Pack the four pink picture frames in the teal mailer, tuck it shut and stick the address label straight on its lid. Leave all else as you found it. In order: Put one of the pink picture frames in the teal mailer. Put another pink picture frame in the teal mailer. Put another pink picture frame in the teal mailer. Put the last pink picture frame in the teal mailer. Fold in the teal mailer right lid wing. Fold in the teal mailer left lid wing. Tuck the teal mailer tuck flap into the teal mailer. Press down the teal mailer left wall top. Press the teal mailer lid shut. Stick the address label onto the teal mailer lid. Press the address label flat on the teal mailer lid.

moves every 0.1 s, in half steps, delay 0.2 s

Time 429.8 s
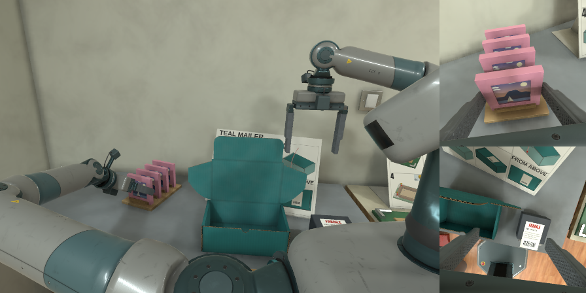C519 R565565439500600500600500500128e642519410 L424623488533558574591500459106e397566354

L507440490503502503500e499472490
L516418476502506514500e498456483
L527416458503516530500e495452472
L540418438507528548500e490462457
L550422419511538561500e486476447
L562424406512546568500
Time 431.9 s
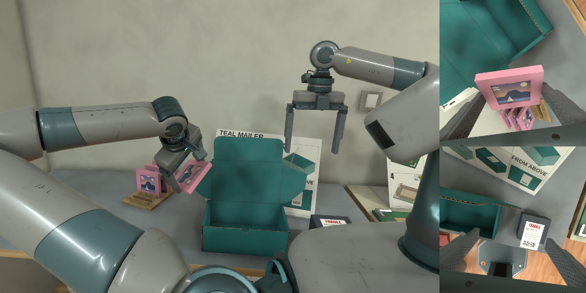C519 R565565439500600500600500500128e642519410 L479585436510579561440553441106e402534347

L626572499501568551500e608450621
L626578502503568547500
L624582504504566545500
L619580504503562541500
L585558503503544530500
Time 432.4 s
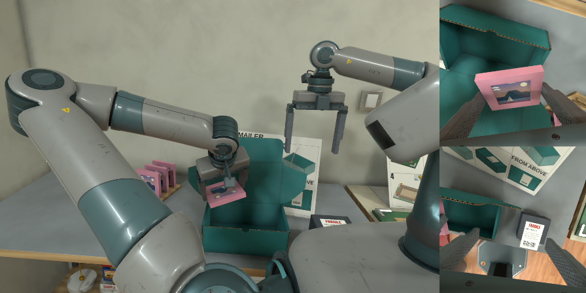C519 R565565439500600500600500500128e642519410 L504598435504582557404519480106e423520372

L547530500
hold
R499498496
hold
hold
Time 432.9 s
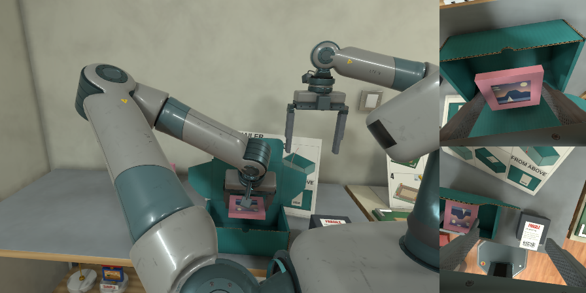C519 R565565439500600500600500500128e642519410 L520609436505582558400500508106e440519387

hold
hold
L499500499
hold
hold
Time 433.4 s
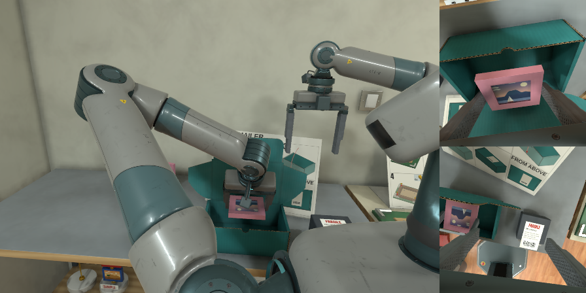C519 R565565439500600500600500500128e642519410 L520609436505582558400500509106e440519387

L501498499
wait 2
L500530506
L501564513
L501592518e511564550
L501596521
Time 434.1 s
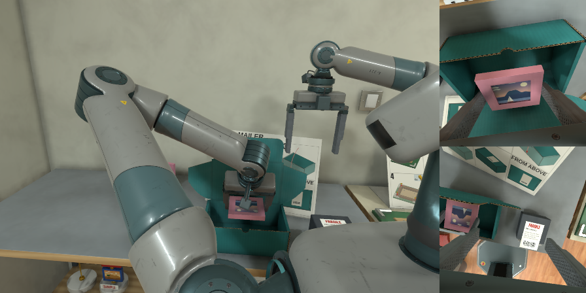C519 R565565439500600500600500500128e642519410 L520612437505582558400500509106e440520388

L501588518
L501580513
L501568507
L501556504
L501534501
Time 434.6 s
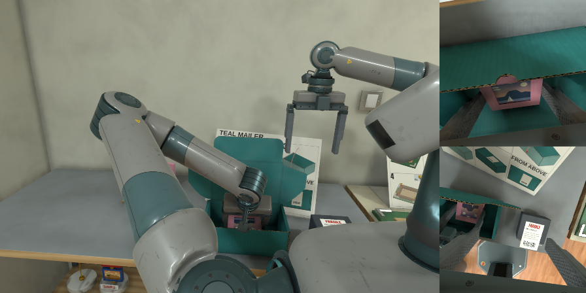C519 R565565439500600500600500500128e642519410 L520631441505582557400500508106e442533397

L500516500500500500522
hold
L500500497
L501500499
hold
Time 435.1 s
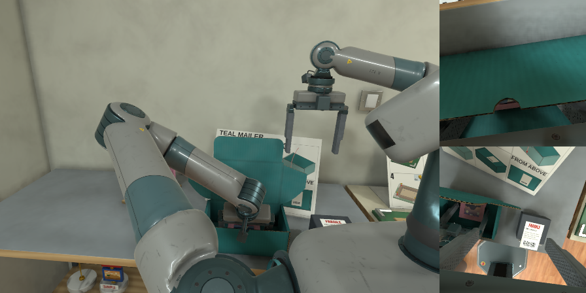C519 R565565439500600500600500500128e642519410 L520637442505582558400500509128e443540401

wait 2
L496458496502492493500
L490418490499480484500
L481382485498462472500
L471370481495448463500e448440431
L457370483496438457500e436448420
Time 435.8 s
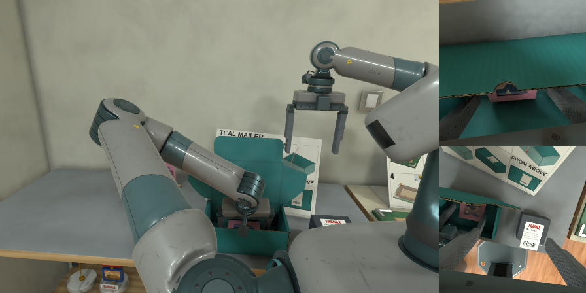C519 R565565440500600500600500500128e642519410 L519629441505581558400505502128e441537398

L442376486497434453500e425462411
L427386489499434449500
L417396493500434445500
L405410499500436442500
L397424504500436439500
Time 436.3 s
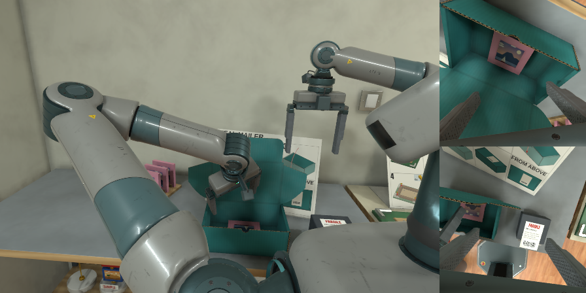C519 R565565439500600500600500500128e642519410 L508604438506581559416536460128e427527381

L388442512502436438500
L383460519500436436500e411574391
L382478529499438435500e422582397
L381492538498440433500e436582406
L383506547496442435500
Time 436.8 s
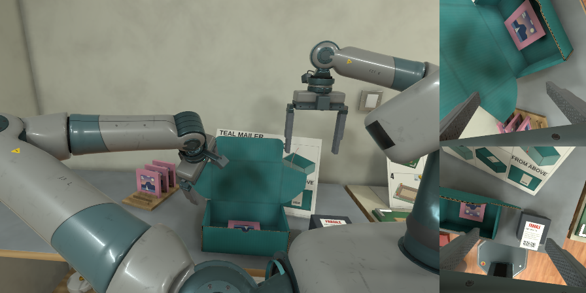C519 R565565439500600500600500500128e642519410 L486591441514576563465564431128e405538357

L385516559496444435500
L389526569495446436500
L393532576493448438500
L398534585495452439500
L404534591493454440500
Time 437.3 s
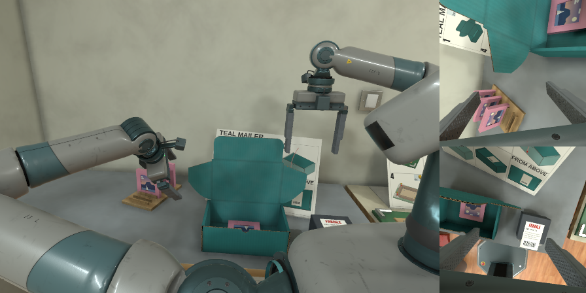C519 R565565439500600500600500500128e642520410 L461594452522570568527563427128e394554341

L408534598493454440500e505514526
L411532603490456440500
L416532609489458442500
L420528614490460443500
L423526617490462443500
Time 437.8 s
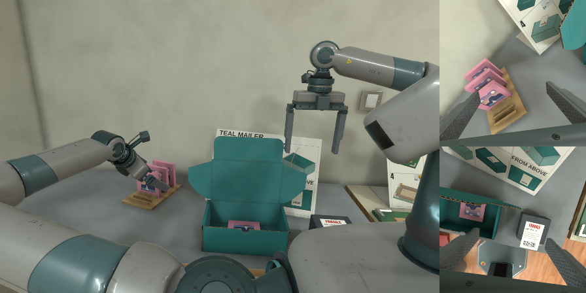C519 R565565439500600500600500500128e642519410 L441601472528564572572536440128e393560342

L430522613490464446500
L451514582494474462500
hold
hold
hold
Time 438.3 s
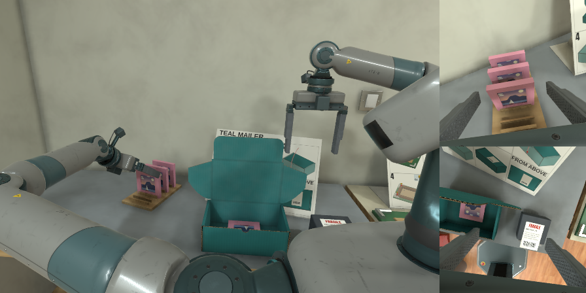C519 R565565440500600500600500500128e642519410 L426607494533558574591501459128e398564357

L504496499500500500500
hold
hold
hold
L507518504e507504516
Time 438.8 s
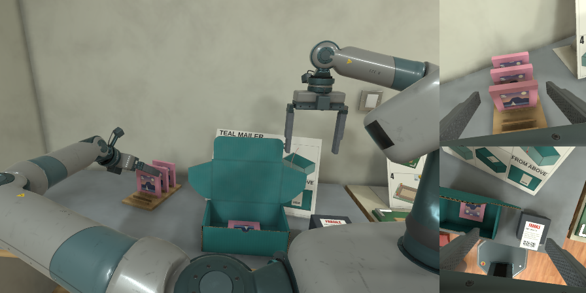C519 R565565439500600500600500500128e642519410 L426607495533557575592500460128e399564358

L510540513e511510523
L512558519
L512564522
L512564519
L512560519
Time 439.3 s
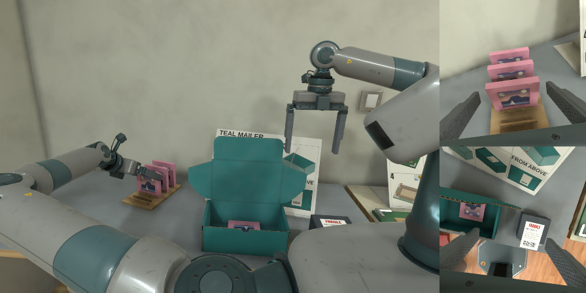C519 R565565439500600500600500500128e642519410 L427614497533557575591500459128e400565361

L510542513
hold
hold
L501498499500500500463
hold
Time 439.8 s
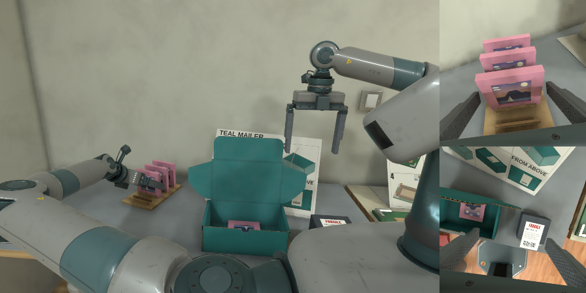C519 R565565439500600500600500500128e642519410 L429624500533557575591500460128e402571365

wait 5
L503496497
hold
L506496497
hold
hold
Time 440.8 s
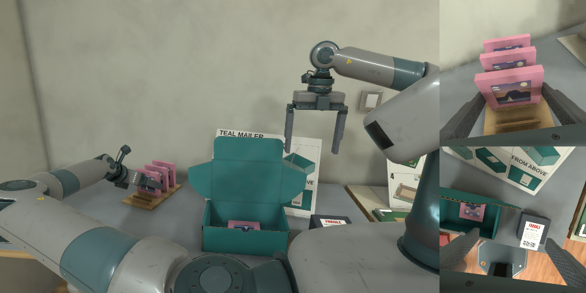C519 R565565439500600500600500500128e642519410 L429624500533557575591500460106e402571365

L503496497
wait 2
L503468494
L507440487500500503500e499466496
L516416471502506514500
L527412450503514530500
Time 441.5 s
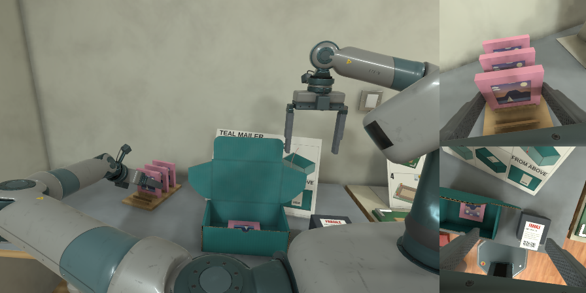C519 R565565439500600500600500500128e642519410 L429622500533557575591500459106e402571365

L540416423507526545500
L552422404510536557500
L560428389511542561500e477460431
L566430380509544563500e479468434
L572432378510544560500e482474437
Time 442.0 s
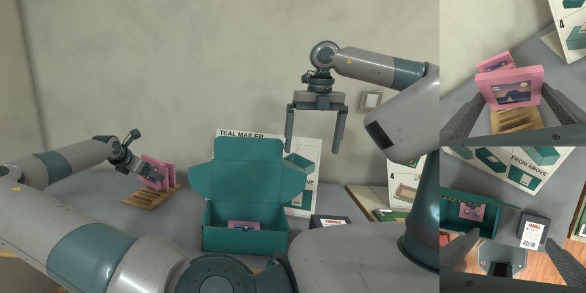C519 R565565439500600500600500500128e642519410 L436605487528562573581525447106e398560356

L574436378507544560500e485478443
L576438379507546560500e490478454
L580442381505550561500
L585448384505552564500
L588456389505556567500
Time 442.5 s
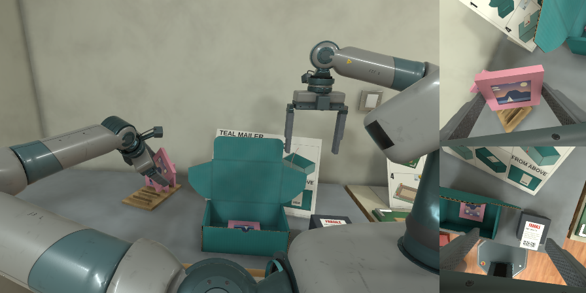C519 R565565439500600500600500500128e642519410 L450592463522568570543557430106e394554342

L594466398504560571500
L598478408502566572500e525440529
L604494424501570574500e537426548
L607510438498572574500
L612526455498572574500
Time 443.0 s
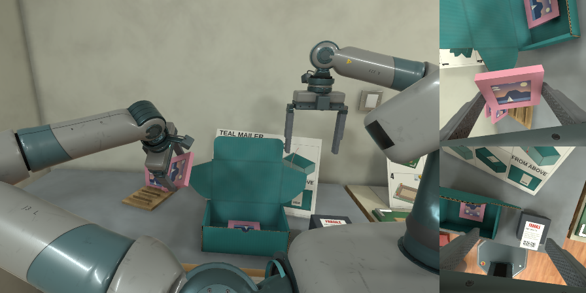C519 R565565439500600500600500500128e642519410 L468584442514575565481566428106e396547341

L614538469496574572500
L616552484497574566500e590426613
L619562492498574562500e598438619
L622570501501574557500e605452621
L623574505503574552500e615468622
